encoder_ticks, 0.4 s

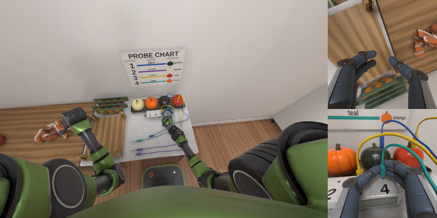R joints -18 -10 83 -55 20 139, 584 -82 924, 99 -10 -4, -9 -99 9, 6, tips 0 -11 144, 12 11 146, -12 12 146. L joints 28 2 125 150 84 25, 419 492 1044, 0 20 -98, 45 88 18, 26, tips 0 22 145, 12 -21 147, -12 -21 147. Torso joints 709. Base. Camera 101 -6 1701, 54 -5 -84, -10 -100 0
1842,1935,2990,1428,2278,3630,6,0,-11,144,12,11,146,-12,12,146,2368,2069,3465,3754,3006,2328,26,0,22,145,12,-21,147,-12,-21,147,709,0,0,2048

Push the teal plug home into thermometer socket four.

1843,1942,2966,1458,2287,3599,0,0,4,137,12,-1,141,-12,-1,140,2368,2070,3465,3754,3007,2328,26,0,22,146,12,-21,147,-12,-21,147,709,0,0,2048
